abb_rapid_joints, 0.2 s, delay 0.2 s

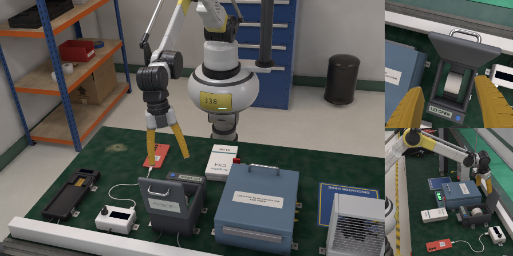R joints 3 49 117 10 81 -30, 761 2 277, 17 16 -97, 44 -89 -7, 85. Torso joints 191. Camera 1692 391 1033, -80 -26 -54, -28 96 -6
MoveAbsJ [3.3,48.8,116.9,10.0,81.1,-29.9], vmax, fine, tool0;
g_MoveTo 85.2;
Set_torso [191.4];

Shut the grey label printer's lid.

MoveAbsJ [1.1,53.2,108.8,3.5,76.1,-10.1], vmax, fine, tool0;
g_MoveTo 85.1;
